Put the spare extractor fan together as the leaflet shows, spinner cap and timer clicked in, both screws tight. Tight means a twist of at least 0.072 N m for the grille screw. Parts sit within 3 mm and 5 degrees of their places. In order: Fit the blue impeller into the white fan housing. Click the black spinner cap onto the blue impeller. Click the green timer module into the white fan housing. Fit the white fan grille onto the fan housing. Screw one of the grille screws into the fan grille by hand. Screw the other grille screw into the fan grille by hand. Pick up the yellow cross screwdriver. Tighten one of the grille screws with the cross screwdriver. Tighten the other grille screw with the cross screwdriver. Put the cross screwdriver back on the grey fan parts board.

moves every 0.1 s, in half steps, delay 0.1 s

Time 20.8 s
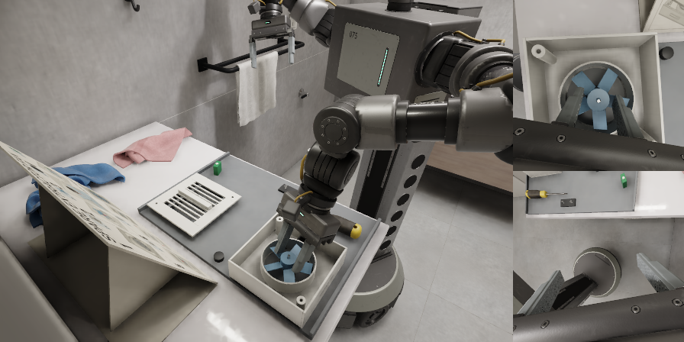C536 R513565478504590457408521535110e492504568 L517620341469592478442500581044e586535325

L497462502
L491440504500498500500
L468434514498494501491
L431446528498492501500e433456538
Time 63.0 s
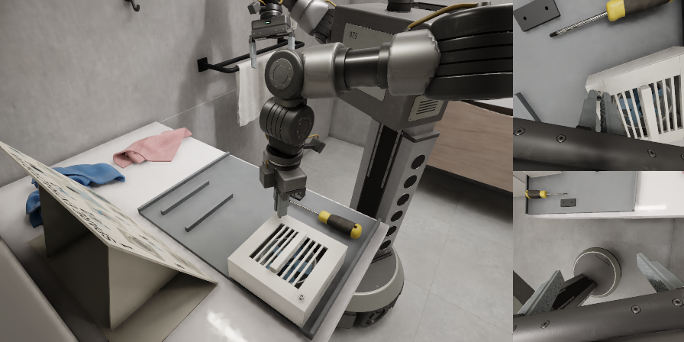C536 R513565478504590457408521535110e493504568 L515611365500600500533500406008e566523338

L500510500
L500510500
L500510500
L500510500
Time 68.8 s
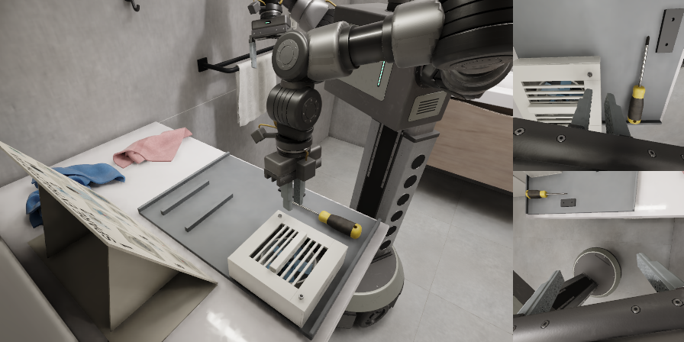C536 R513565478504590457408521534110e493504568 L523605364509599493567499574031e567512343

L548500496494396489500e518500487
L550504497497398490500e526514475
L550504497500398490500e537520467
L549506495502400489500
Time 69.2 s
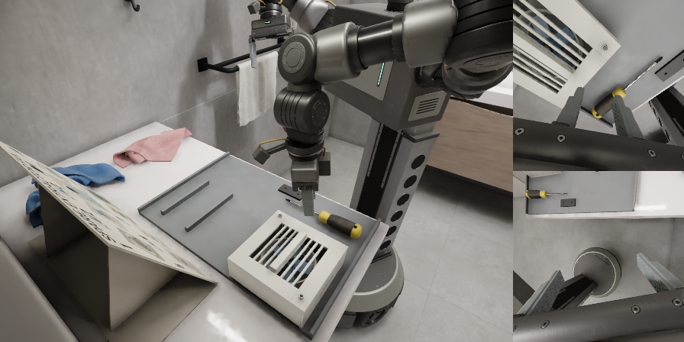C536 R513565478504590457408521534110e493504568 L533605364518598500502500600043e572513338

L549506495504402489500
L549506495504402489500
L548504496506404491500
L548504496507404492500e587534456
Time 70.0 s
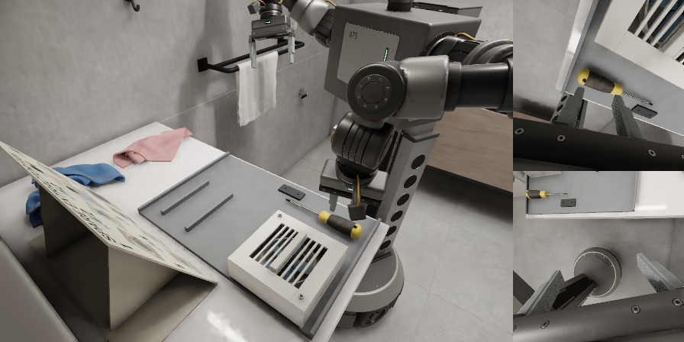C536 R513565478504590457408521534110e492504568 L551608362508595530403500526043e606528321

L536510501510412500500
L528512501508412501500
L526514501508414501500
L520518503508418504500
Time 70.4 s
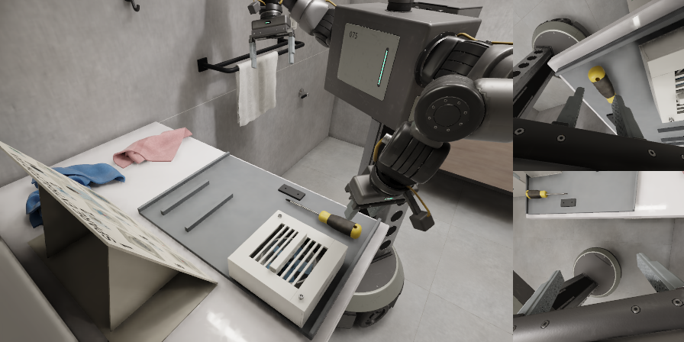C536 R514565478504590457408521534110e492504568 L558610362487593534406500465043e627538319

L512518503508426504500
L505516504505440504500
L500512503504460502500
L498508504501478502500
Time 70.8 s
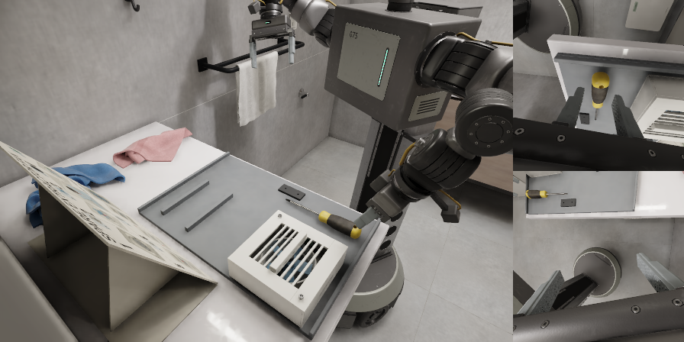C536 R514565478504590457408521534110e492504568 L560613362469591528432500426043e638544320

hold
hold
hold
L494514502
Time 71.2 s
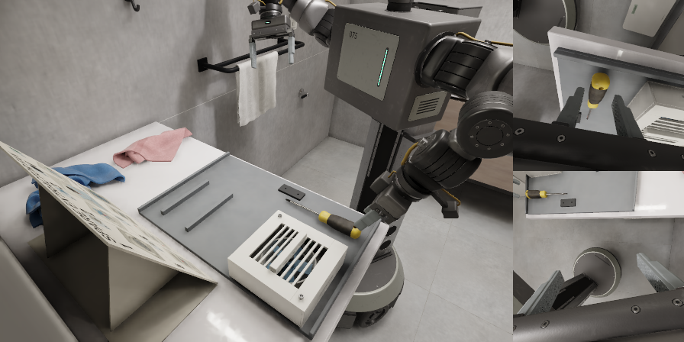C536 R513565478504590457408521535110e492504568 L560614363467591527437500422043e638544320

L489528506
L483544511
L481550515
L482546513
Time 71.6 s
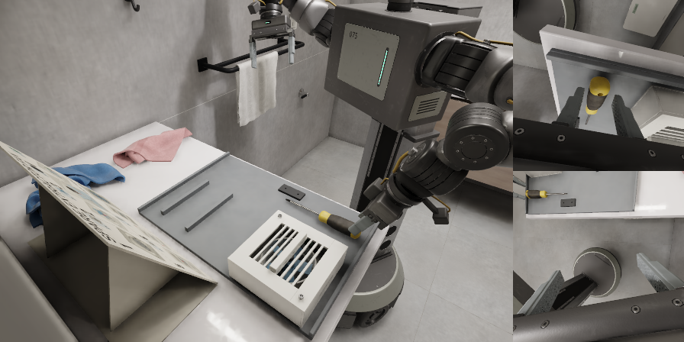C536 R513565478504590457408521535110e492503568 L557622364467591527437500422043e633545319

L487536510
L494520505
hold
hold
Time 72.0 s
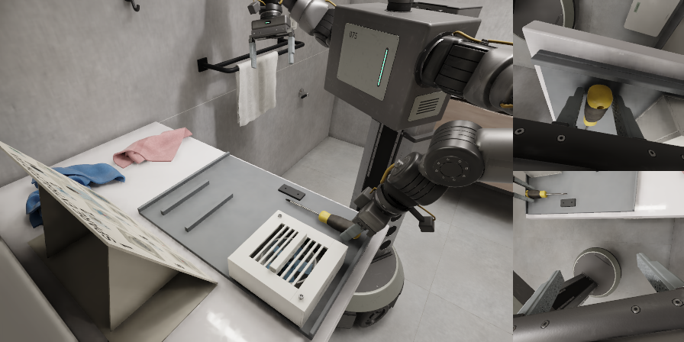C536 R513565478504590457408521535110e492503568 L555627366467591527437500422043e629546318

L500498500500500500460
L500500500500502500460
L500500500500502500460
L500500500500500500490
L500498500500498500490
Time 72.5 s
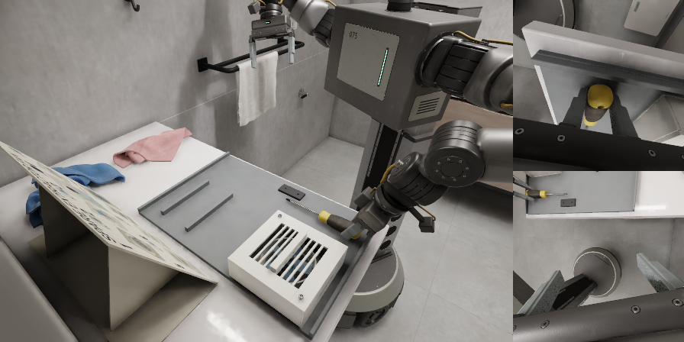C536 R513565478504590457408521535110e492504568 L555627366467591527437500423032e629546318

L500486500500500500490
L500466500498502497500e491476502
L495436496488506484500
L488408491474510469500
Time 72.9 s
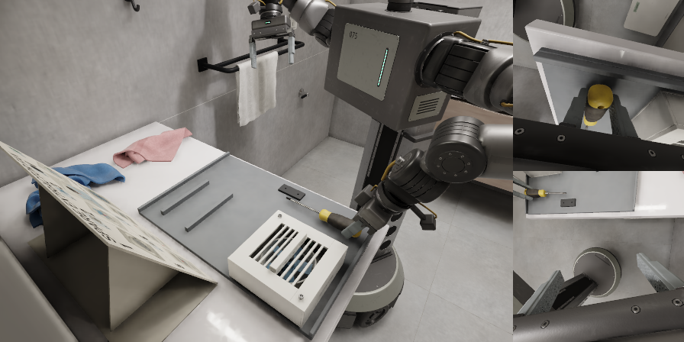C536 R514565478504590457408520535110e492504568 L555622366469592526436500423032e626541318

L482390486463514458500
L478382484456518453500e342340553
L475386481452520454500e343314591
L479396479450522455500e357314626
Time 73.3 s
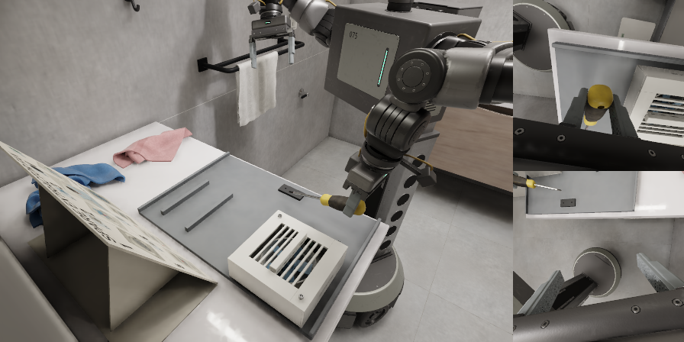C536 R513566478504590457408521535110e492503568 L552601363497600503428500430032e598512328

L483414481449524456500e370342646
L485428484449528459500e379376658
L489444486447530463500e388412660
L493456490445530467500e393436667
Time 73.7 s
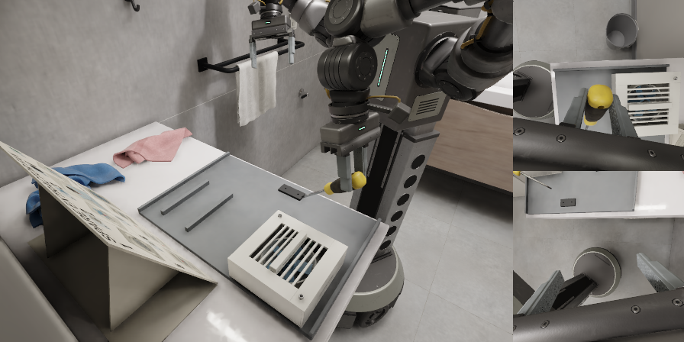C536 R513565478504590457408520535110e493503568 L548585359522592467417500444032e574486358

L497470500444530470500e395462676
L501480512447530473500e399490675
L503494520447528477500e403522657
L505506526453524481500
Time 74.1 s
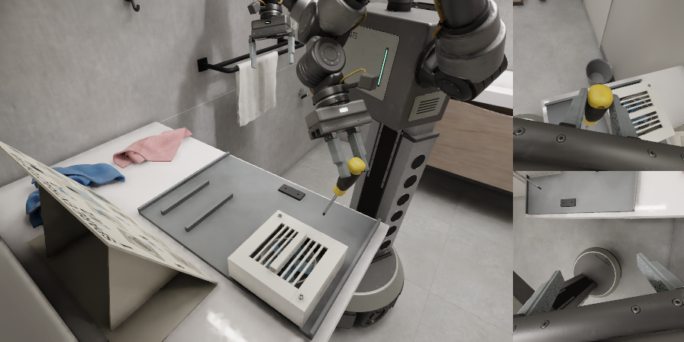C536 R513565478504590457408521535110e492503568 L548580359528567431407500462032e554483391

L501516524466518488500
L499522518480512493500
L500524510
L502524503
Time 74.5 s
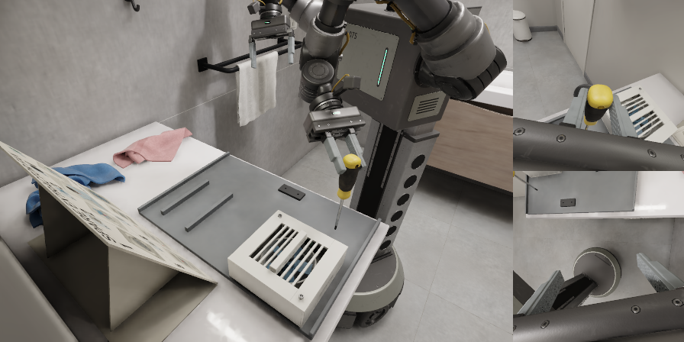C536 R513565478504590457408521535110e492504568 L548583364523548415404500473032e543493405

hold
L500510500502500499500
hold
hold
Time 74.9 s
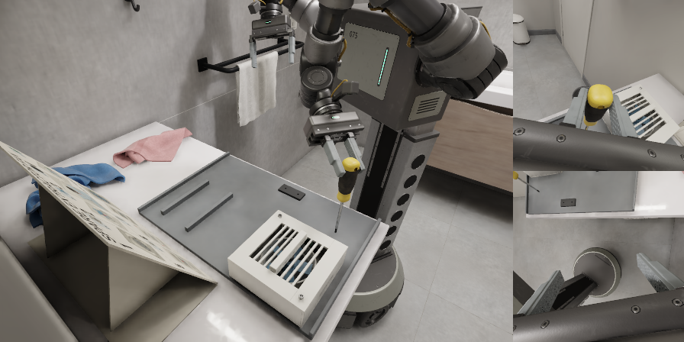C536 R514565478504590457408521534110e492504568 L548584364524546415404499473032e542495406

hold
L499510498515500503508
L500510500530500507500
L500512500544500512500
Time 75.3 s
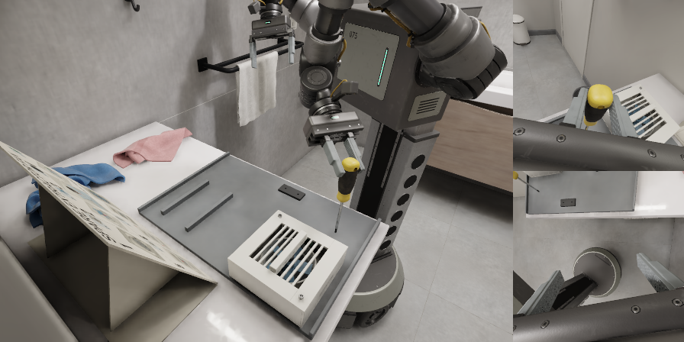C536 R513566478504590457408521534110e492504568 L548584365523551417404500473033e545491401

L500512500552500516508
L498514501560500520500e605448367
L498514504566500520500e620472338
L498512504566500520500e628504325
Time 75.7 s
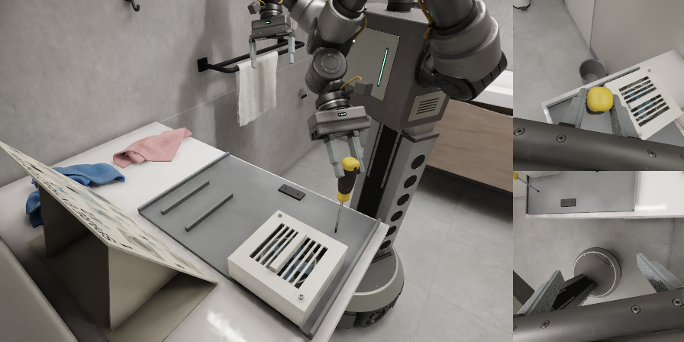C536 R513565478504590457408521534110e492504568 L548586365517578440404500473033e563481376

L498512504566500520500e634536323
L497510502562500518500e627558343
L498508504556500518500e616566372
L498508504548500516500e598570398
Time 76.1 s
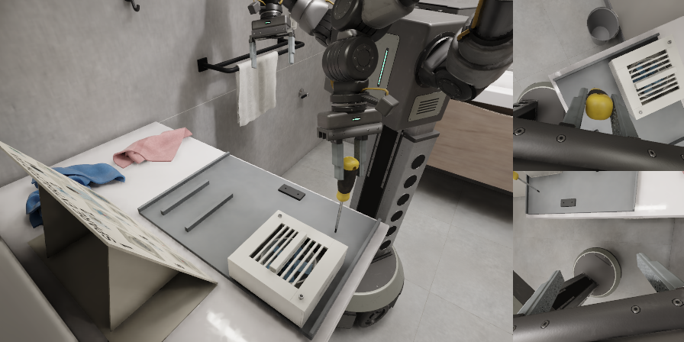C536 R514565478504590457408521534110e493504568 L548587366507597478404500473033e587490345

L498508504537500512500e575566423
L497510502523500507508e541550451
L498514501
L498518501
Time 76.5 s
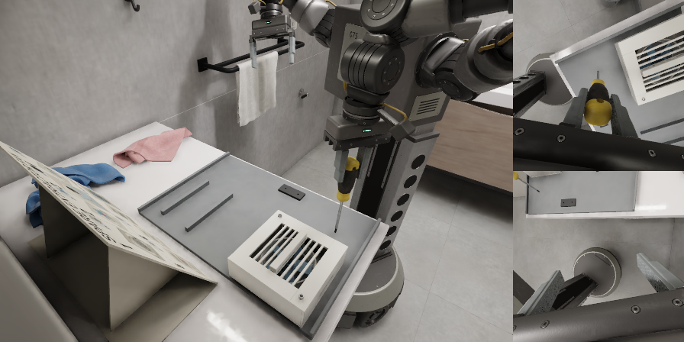C536 R514565478504590457408520535110e492503568 L548589366500600500404500472032e597500335

L498520501
hold
L500514497
hold
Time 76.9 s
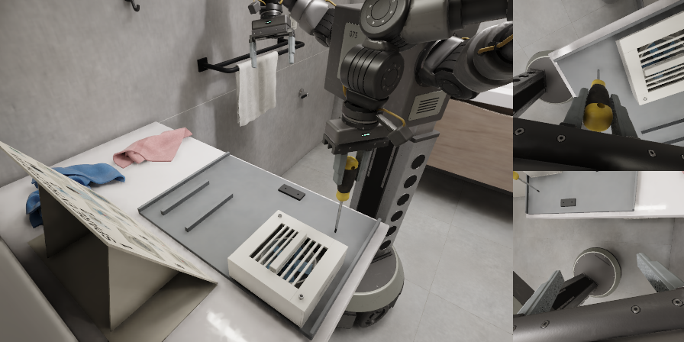C536 R514565478504590457408521534110e492503568 L547591367500600500404500472032e596501334

hold
hold
hold
hold
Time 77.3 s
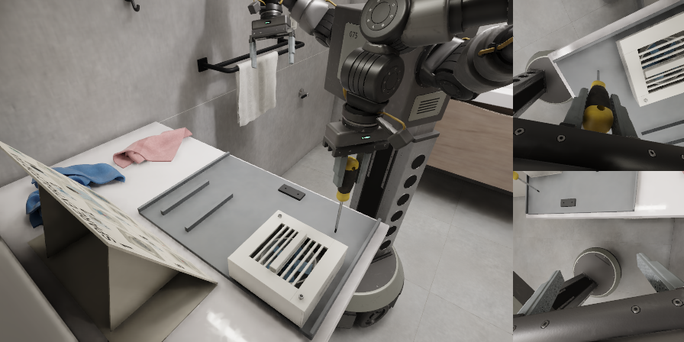C536 R514565478504590457408521534110e492503568 L548591366500600500404500472032e596501334

hold
L500490497501496502490
L502474496502488503500
L508450491503464510500
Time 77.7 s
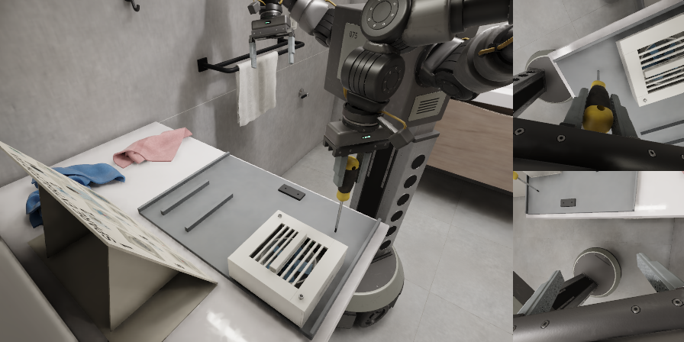C536 R513565478504590457408521535110e492503568 L548589366499600501405499469032e598500334

L512434483504438515500
L510434467503418520500e583496490
L500448454503408523500e571500494
L484472442497404522500e539502495
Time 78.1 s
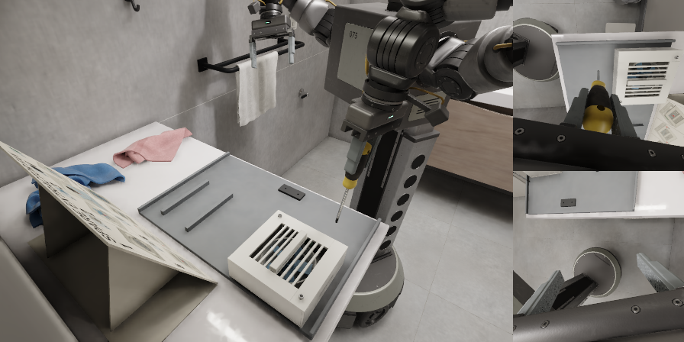C536 R514565478504590457408521534110e492504568 L549577360486599499433490427031e613500332

L465488434495402519500e501498502
L447496430496400511500e458486511
L433496428498398504500e426478521
L426494426502398496500e406480529
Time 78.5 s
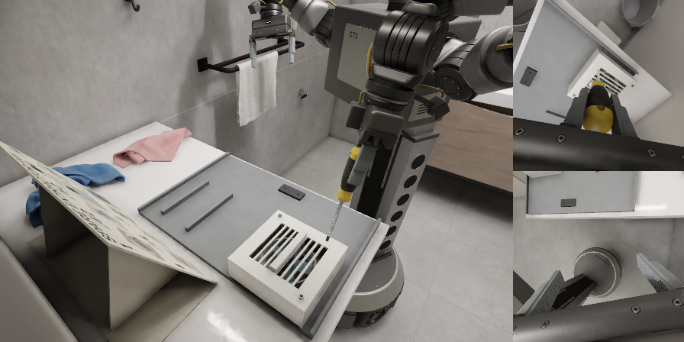C536 R514565478504590457408520535110e492503568 L540576347483597485495484401031e607498334

L424494417508396494500e397492530
L428494409515398493500e402504527
L435494401521400494500e403508528
L449496406522408499500e413512528
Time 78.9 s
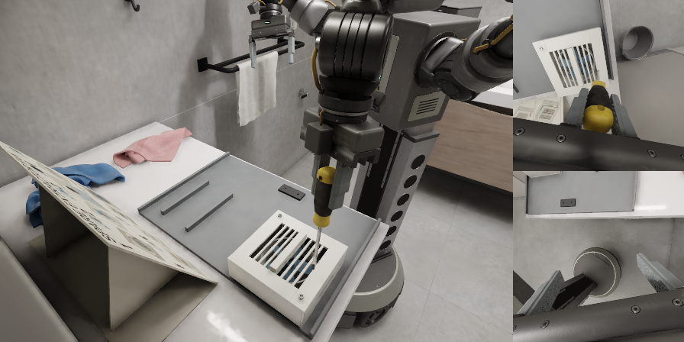C536 R513565478504590457408520535110e493503568 L526574329499599489560492421031e588497340

L460498415518418501500e424522523
L477500440512442503500e450524510
L488502464508462504500
L495502484504482502500
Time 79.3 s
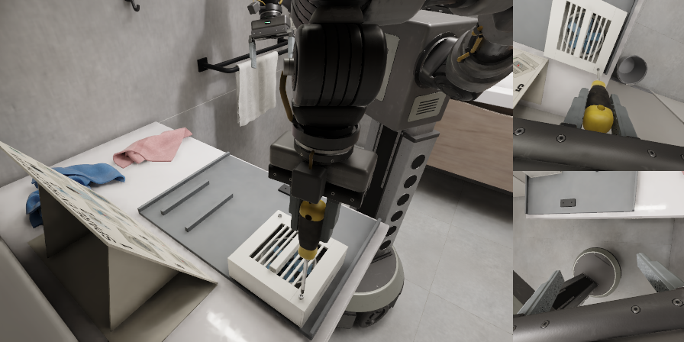C536 R513565478504590457408521535110e493504568 L520574316500600499589499454031e577501342

hold
hold
hold
hold
